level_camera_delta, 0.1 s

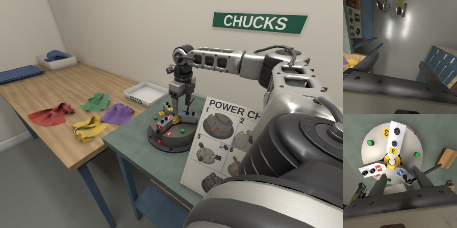R 43 356 550, 0 100 0, 65 0 76, 72. L -366 52 -45, 0 100 0, -61 0 -80, 110. Base. Head -53 36. Camera 1360, 0 58 81, 100 0 0

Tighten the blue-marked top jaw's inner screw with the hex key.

R530500478500500500501 L500500500 B500500500 E500500
